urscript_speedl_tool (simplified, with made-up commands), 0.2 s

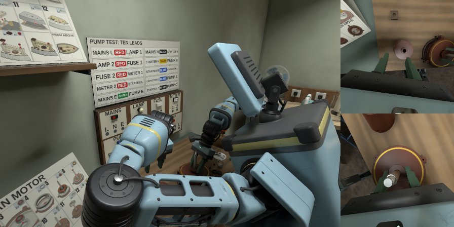R 128 556 782, -36 90 -23, -54 0 84, 44. L -58 432 610, -14 97 21, 84 0 54, 45. Base. Camera 651, 0 33 94, 100 -1 0

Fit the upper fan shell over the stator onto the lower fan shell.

right: speedl(in_tool([0.002, 0.001, 0.011, 0.00, 0.00, 0.00]), a=5)
right: rq_move(176)
left: speedl(in_tool([0.000, 0.000, 0.000, 0.00, 0.00, 0.00]), a=5)
left: rq_move(150)
set_base([0.000, 0.000, 0.00])
